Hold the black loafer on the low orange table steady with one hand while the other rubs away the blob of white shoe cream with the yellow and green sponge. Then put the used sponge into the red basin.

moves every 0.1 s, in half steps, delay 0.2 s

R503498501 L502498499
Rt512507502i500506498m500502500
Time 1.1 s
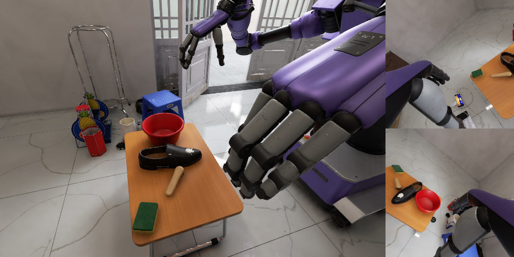C535 R519570495500600500405500469168t526482716i537682718m507683719r478684713l451681680e597563596 L546561314500600500595500531168t526519716i537318718m507317719r478316713l451319680e664540256

Rt564546501i503526488m500516498r499507498l500501499
Rt600598476i506549471m500540492r498521493l495508495
Rt585639441i509558458m501559479r494551474l489518488
Rt513645419i507540467m501561465r493550471l482532473
Rt466602439m501533477r494540470l485527474
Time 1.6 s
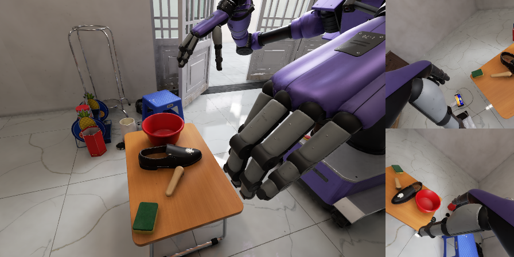C535 R519570495500600500405500470121t632579692i543727694m507727710r475711703l446687676e597563596 L546561314500600500595500531168t526519716i537318718m507317719r478316713l451319680e664540256

Rt469545472i501508491m500517485r497516486l491515484
Rt485510496i501506493m500503497
Rt498489514i503492507m500451531r501478518l499498501
Rt486480524i504477519m500353526r506402537l504456524
Rt472470527i504461526m501317452r511332489l520383511
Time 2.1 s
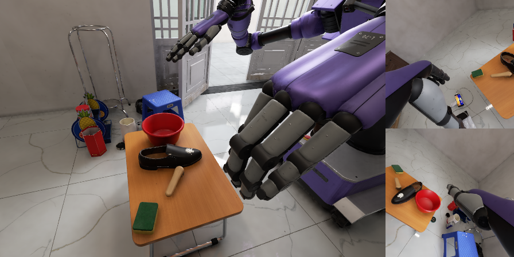C535 R519570495500600500405500469044t602675638i547739683m508751695r470744681l432708658e597563596 L546561314500600500595500531168t526519716i537318718m507317719r478316713l451319680e664540256

Rt461474518i503471517m502374400r511352413l528365450
Rt471483506i501483508m501459417r505428396l520413417
Rt485491502i500490504r502490440l511478435
Rt495496499m500500488l504501479
R500500500t500496501m500502491r500501496 Lt500499500i500501500m500501500r500501500
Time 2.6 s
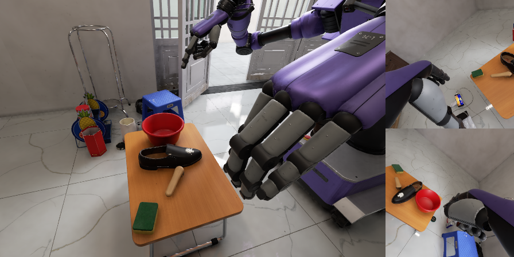C535 R519569495500600501405500470000t558640665i551697711m509568620r482565607l461563604e596563596 L546560314500600500595500531168t526519716i537318718m507317719r478316713l451319680e664540256

R496502493500498500500m500502494r500501498l501501497 L497502503t500491501i500509501m500509500r500509500l500506504
R491506484502494499500t500498501i500499500 L487510506500502500500t500487501i500514501m500512500r500512500l500509505
R478518465506488498500 L468528511500506500500t500485501i500513500m500512500r500512500
R463528445510482497500l500501498 L449546517500508500500t500487500i500511500m500512500r500512500l500504502
R452538430511476496500l500501498 L433560522501510502500t500487500i500512500m500512500r500512500l501509504
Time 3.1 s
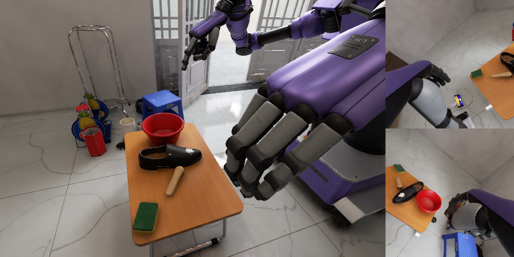C535 R516572491501600502406502465000t558637665i550692713m509570612r483566603l462565597e594563592 L542563315501600500596499528148t527505718i537332719m507329719r478328713l451327684e662541258

R447542421512474498500 L426564524499510504500t500489500i500512500m500512500r500512500l501511504
R444542417513474500500 L424564525499510504500t500494500i500505500m500505500r500505500l500510504
R444542417511474501500 L422564525500510506500t500497500i500503500m500505500r500505500e469530542
R444542417509472501500 L424568525499510509500t500497500i500502500m500501500r500504500e473530540
R445544417508472504500 L424566525499510511500t500490500i500507500m500503500
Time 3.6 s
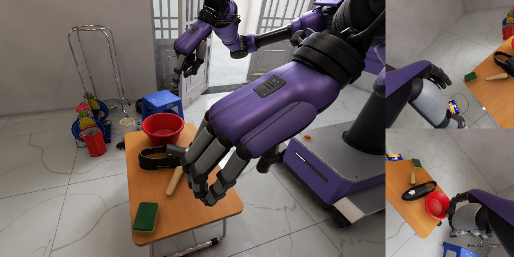C535 R501583472508598518419517444000t557637665i550692713m509570612r483566603l461566595e579562568 L522581322504600500598496518120t527490718i537346719m507343719r478343713l452343691e652546269

R445546417508474504500 L424566525499510511500t500497500i500502500r500501500
R445546417508474504500 L423566523499510511500t499503500i500498500m500502500
R445544417508472506500 L421566524499510511500
R445544417506472506500 L421564524499508511500
R445544417506472506500 L424566525499508511500t500501500
